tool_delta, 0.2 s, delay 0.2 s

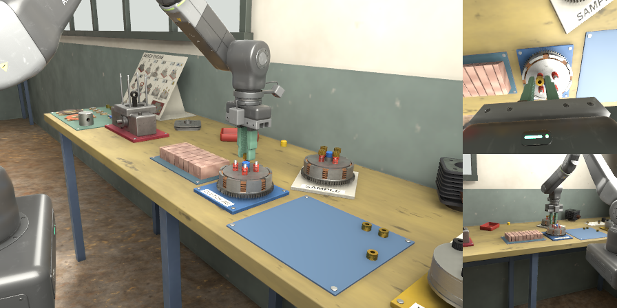R 41 273 846, 0 100 0, 63 0 -78, 20. Base. Camera 360, 0 31 95, 100 -2 0

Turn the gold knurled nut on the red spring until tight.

R511505498 B500500500
